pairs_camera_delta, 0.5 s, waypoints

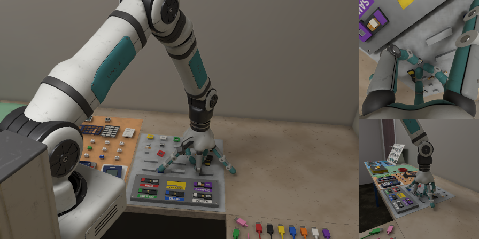R 55 149 1309, -4 85 53, -2 -53 85, 18, tips 0 -17 133, 113 -37 129, 10 14 133, -10 13 133, -111 -36 131. Base. Camera 822, 4 -85 -53

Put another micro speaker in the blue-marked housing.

position x=-1 y=+5 z=+2 rotation rx=+0.1 ry=+0.0 rz=+0.0 grip=-5 thumb thumb_x=+0 thumb_y=+4 thumb_z=+0 index index_x=+0 index_y=+0 index_z=+0 middle middle_x=-3 middle_y=-3 middle_z=+0 ring ring_x=+2 ring_y=-3 ring_z=+0 little little_x=-2 little_y=+0 little_z=-2 | base forward=+0 left=+0 turn_left=+0.0
